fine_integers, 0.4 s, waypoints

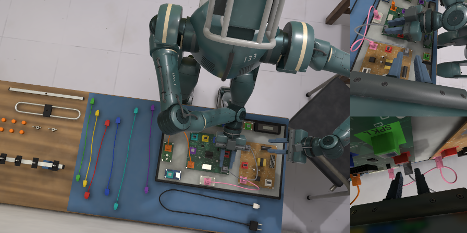R 435 70 59, 88 1 -48, 0 100 0, 27. L 356 214 158, 1 -73 -69, -100 -1 -1, 26. Base. Camera 565 -121 1420, -21 -2 -98, -15 99 1
43535,6951,5893,-13,20662,72,2668,35555,21367,15844,17469,-17397,7595,2580,0,0,0

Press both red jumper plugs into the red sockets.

40605,5709,9622,-43,20308,63,2668,35544,21362,15835,17467,-17399,7597,2580,-5,-2,0
